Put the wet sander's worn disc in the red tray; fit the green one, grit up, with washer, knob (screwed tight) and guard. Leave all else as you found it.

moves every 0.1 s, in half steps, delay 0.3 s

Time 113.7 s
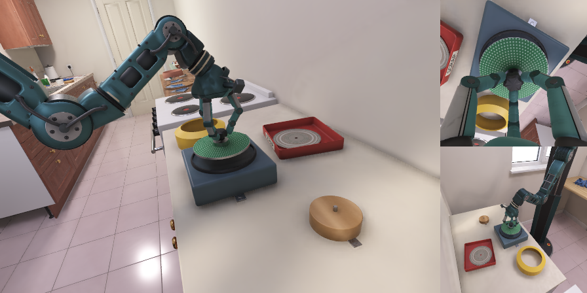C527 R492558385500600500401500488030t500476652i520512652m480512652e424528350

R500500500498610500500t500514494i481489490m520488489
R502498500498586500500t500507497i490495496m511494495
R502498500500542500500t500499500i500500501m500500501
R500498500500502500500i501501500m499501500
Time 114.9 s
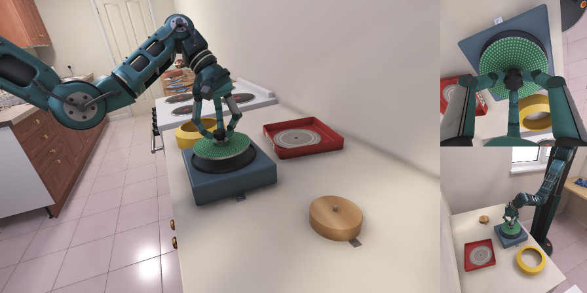C527 R492558385500600499412500548038t500472652i523513652m477513652e428524357

R502500500502458498500t500499500i499500500m501500500
R500500500500488500500t500506497i491495496m509495496
Rt500512495i484491492m516491492
Rt500516493i479488488m521488488
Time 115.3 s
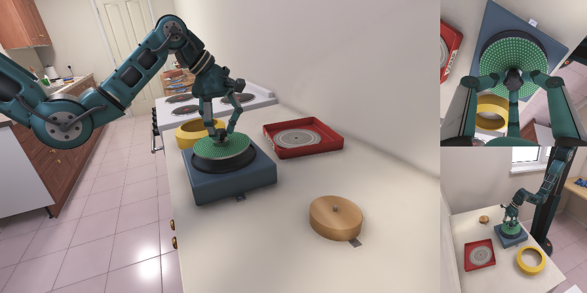C527 R492558385500600499403500474034t500474653i522512653m478513653e424528349

Ri480488489m520489489
hold
Rt500514494m519489490
Rt500509497i486492494m513492494
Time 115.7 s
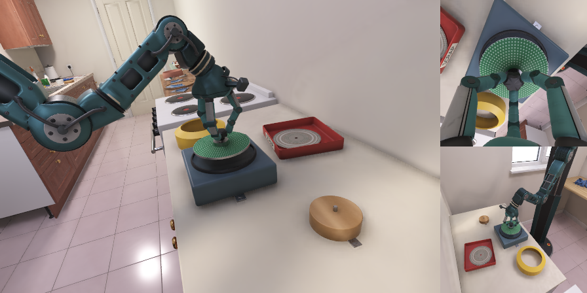C527 R492558385500600499405500469031t500476652i520512652m480512652e424528349

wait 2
R502498498500516500500i486492493
R502500498500538500500
R500500500500570500500
R500500500500596500500t500511495i484491492m516491492
R502500500500608500500t500513494i482490491m518490491
R500500500500612500500t500514493i480489489m520489489
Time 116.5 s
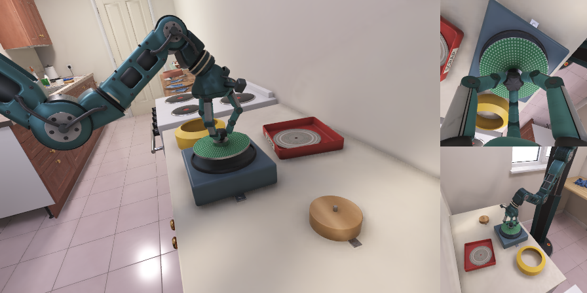C527 R492558385500600500402500481031t500476652i520512652m479512652e424528350

R500500500498612500500t500514494
R502498500498604500500t500511496i485491493m515492493
R502498500498564500500t500504499i495497498m505497498
R502498498500520500500t500499500i501500500m499500500
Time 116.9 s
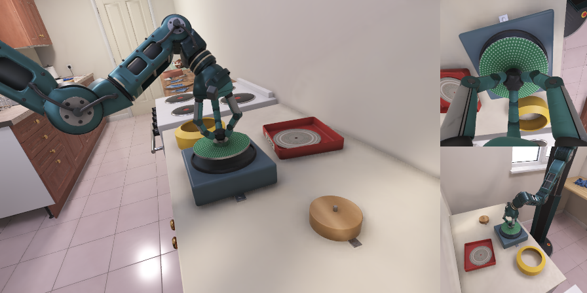C527 R492558385500600500411500546030t500476652i520512652m480512652e428523357

R500498498500488500500t500499500m499501500
R500500498500466500500t500498500i501501500m498501500
R500500500502432500500t500498500i501501500m498501500
R500500500502402500500t500498500i502501500m498501500
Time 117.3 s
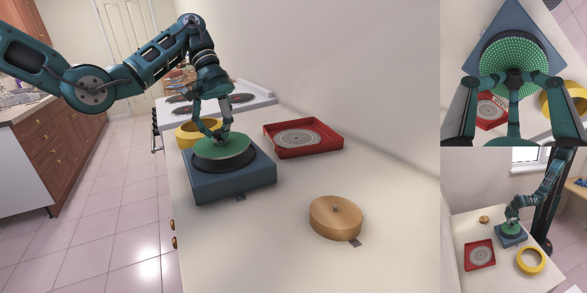C527 R492558385500600499452501588032t500476652i521512652m479512652e434517362

R500500500500392500500
R498500500500390500500t500502501i497498500m502499500
R498500498500388500500t500504501i496498500m504498500
R500500498500396498500i496498500
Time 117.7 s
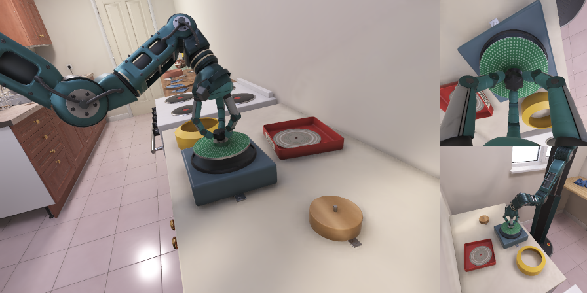C527 R493558385500600500417500556037t500473652i523513652m477514652e429523357

R502500500502434498500t500500499i495497500m504498500
R500500500502480500500t500504498i496498498m504498498
R500502500500512500500t500510496i488493494m512493494
R500502500500536500500t500516494i481489490m519489490
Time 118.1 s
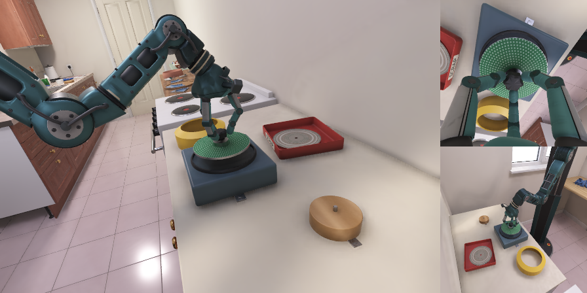C527 R492558385500600499402500479033t500475653i521512653m478513653e424528350

R500500500500568502500t500516493i479488489m520488489
R500500500500596502500
R500500500500610500500
R500500502498612500500i480489489
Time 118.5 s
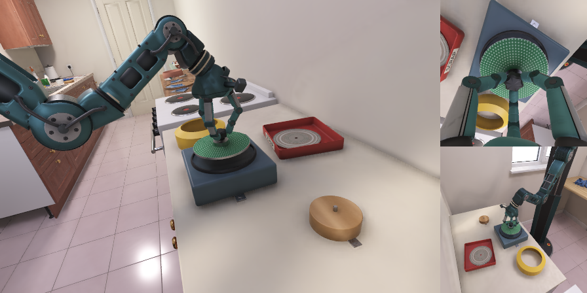C527 R492558385501600500402501481030t500477652i520512652m479512652e424528350

R500500502498612500500
R500500502500604500500t500512495i485491492m516491492
R500500500500564498500t500504499i495497498m505497498
R502500500500520500500t500499500i501500500m499500500
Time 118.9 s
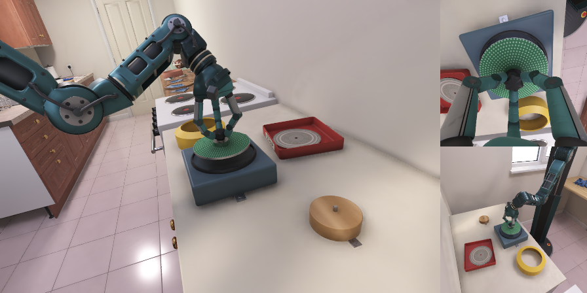C527 R492558385499600500416500555029t500478652i520511652m479512652e428523357

R500500500500488500500m499501500
R500500500500466500500t500498500i501501500m498501500
R500500502500432500500t500498500i501501500m498501500
R500502502500402500500t500496500i503502500m497502500
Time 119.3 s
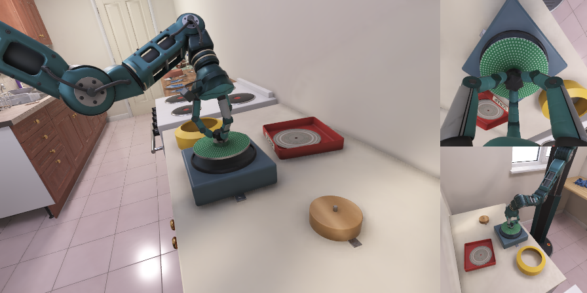C527 R492558385500600500452500588031t500477652i521512652m479512652e433517362

R500500500500390500500m498501500
R500500498500390500500t500502500i497498500m503499500
R500500498502390500500t500504500
R500500498502396500500m504498500
